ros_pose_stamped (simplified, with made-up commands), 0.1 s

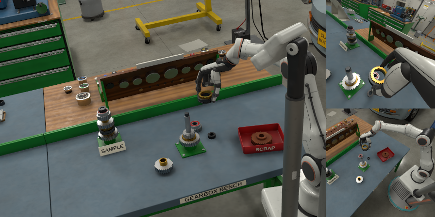R 667 311 234, -18 28 -94, 83 56 0, 48, tips 21 19 177, 22 112 178, 9 64 89, -14 60 80, -31 59 72. Base. Camera -1033 524 1249, 85 0 -53, -8 -99 -12
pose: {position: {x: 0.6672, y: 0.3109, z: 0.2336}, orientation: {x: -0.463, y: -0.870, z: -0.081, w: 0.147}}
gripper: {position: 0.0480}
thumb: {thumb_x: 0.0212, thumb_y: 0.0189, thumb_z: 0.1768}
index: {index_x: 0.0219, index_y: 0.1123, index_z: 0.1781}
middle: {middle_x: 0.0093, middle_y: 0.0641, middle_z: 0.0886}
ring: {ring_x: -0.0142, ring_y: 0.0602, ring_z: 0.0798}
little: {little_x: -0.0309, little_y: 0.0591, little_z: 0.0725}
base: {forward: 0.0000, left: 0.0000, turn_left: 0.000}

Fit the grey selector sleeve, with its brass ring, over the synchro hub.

pose: {position: {x: 0.6371, y: 0.3492, z: 0.2482}, orientation: {x: -0.444, y: -0.879, z: -0.079, w: 0.154}}
gripper: {position: 0.0327}
thumb: {thumb_x: 0.0232, thumb_y: 0.0482, thumb_z: 0.1727}
index: {index_x: 0.0245, index_y: 0.0833, index_z: 0.1731}
middle: {middle_x: 0.0093, middle_y: 0.0642, middle_z: 0.0885}
ring: {ring_x: -0.0146, ring_y: 0.0598, ring_z: 0.0799}
little: {little_x: -0.0303, little_y: 0.0590, little_z: 0.0724}
base: {forward: 0.0001, left: 0.0001, turn_left: 0.000}
